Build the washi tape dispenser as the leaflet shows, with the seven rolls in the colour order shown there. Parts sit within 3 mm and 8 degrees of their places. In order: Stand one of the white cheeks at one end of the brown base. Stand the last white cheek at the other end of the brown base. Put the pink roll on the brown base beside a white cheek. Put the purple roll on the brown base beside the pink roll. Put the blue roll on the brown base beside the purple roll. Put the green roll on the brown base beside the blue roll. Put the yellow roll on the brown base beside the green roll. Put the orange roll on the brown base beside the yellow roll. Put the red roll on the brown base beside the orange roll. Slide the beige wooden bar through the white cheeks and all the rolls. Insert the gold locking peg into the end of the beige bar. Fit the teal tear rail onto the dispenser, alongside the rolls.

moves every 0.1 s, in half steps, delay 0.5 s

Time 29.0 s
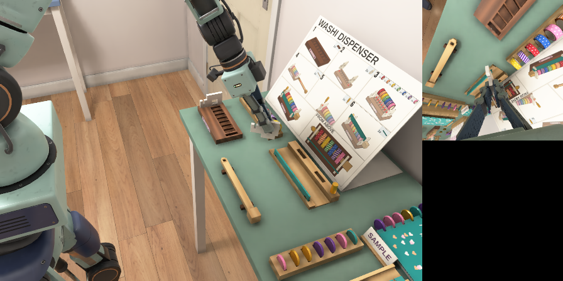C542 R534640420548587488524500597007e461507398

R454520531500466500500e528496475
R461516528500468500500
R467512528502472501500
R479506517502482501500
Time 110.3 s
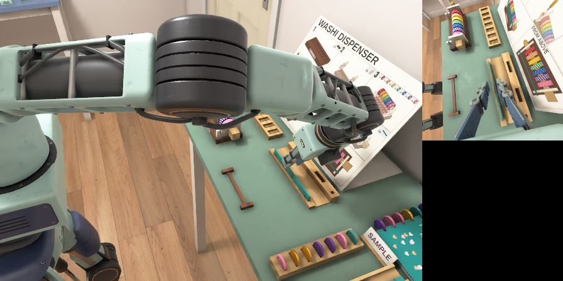C542 R549651397484588545594500533022e496545325

R500508500
hold
hold
R500500500500500500478
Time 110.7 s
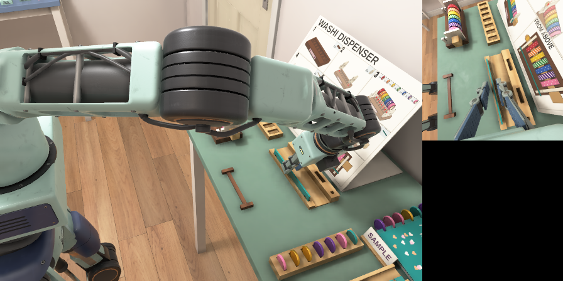C542 R550656397484588545594500533022e497548326

hold
hold
hold
hold
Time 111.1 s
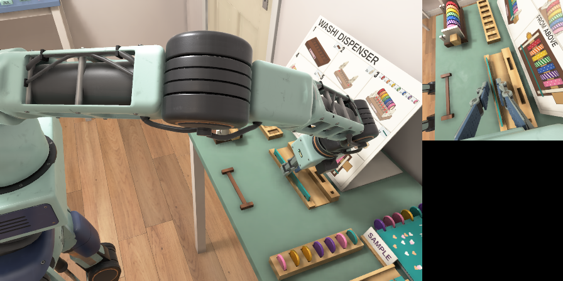C542 R550658397484588545594500533022e497549326

hold
hold
hold
R500484500
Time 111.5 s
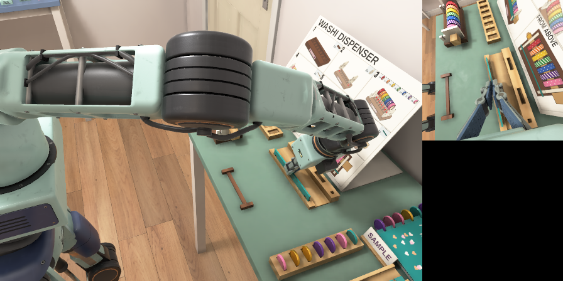C542 R550658397484588545594500533003e497549326

R500462500
R498440501e489464495
R490430507e485456494
R468440531e485450502
R444462557499500502500e486452513
R432482572e490458522
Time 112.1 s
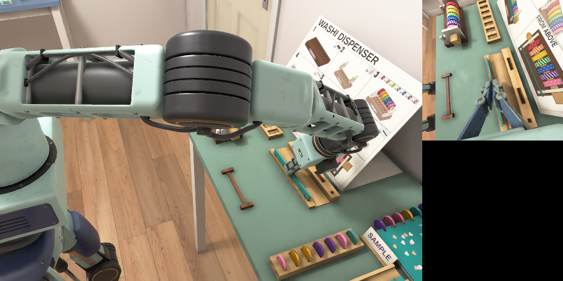C542 R550655397484588545594500533003e497547326

R429494573e492464527
R427498573e496470530
R427498573e495472534
R425498574e495472540
